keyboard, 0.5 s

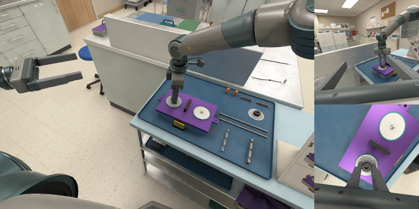R 83 513 483, 0 100 0, -10 0 -100, 28. L -283 295 435, 89 7 46, 46 -4 -89, 128. Base. Camera 601, 0 76 65, 100 0 0

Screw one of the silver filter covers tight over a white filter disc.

R> f1 e8 z15
